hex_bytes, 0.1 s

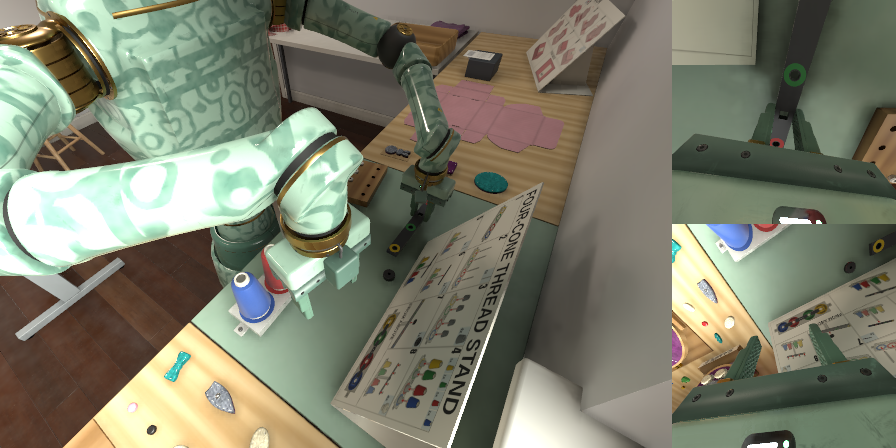R -32 362 200, 1 100 0, 75 -1 66, 68. L 183 568 524, 0 100 0, -80 0 60, 26. Base. Camera 604, -4 75 66, 100 6 0

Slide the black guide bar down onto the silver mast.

80080080080080080062481D80C7858038018E6DCA800800800
